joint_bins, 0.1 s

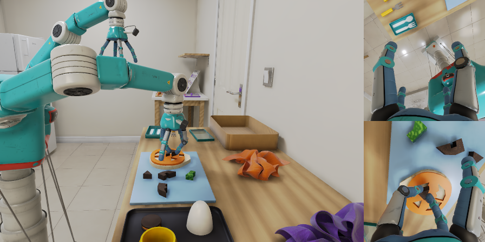R joints 104 77 -101 86 110 -80 -107, 515 -414 58, 1 -1 -100, -68 74 -1, 12, tips 0 -12 123, 86 0 115, 0 13 124, -86 0 116. L joints 150 11 -119 34 -18 107 -42, 416 -51 344, 0 0 -100, 0 -100 0, 126, tips 0 73 123, 73 0 123, 0 -73 123, -73 0 123. Torso joints 334. Base. Camera 229 -1073 332, 42 88 -24, 90 -43 2

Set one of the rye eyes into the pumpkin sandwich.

127 128 128 128 127 129 128 0 128 128 128 128 128 128 128 128 128 128 128 128 128 128 128 128 128 128 128 255 128 128 128 128 128 128 128 128 128 128 128 128 128 128 128 128
